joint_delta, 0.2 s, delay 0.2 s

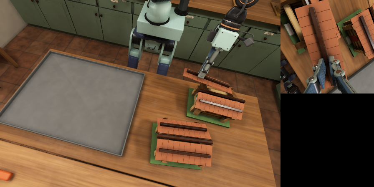R joints -34 11 13 120 -32 41 -11, 404 262 212, 37 -6 -93, 92 -15 37, 11. Torso joints 413. Base. Camera 840 53 671, -49 -5 -87, -23 97 8

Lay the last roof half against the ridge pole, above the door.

R396571489452439485571489 T501
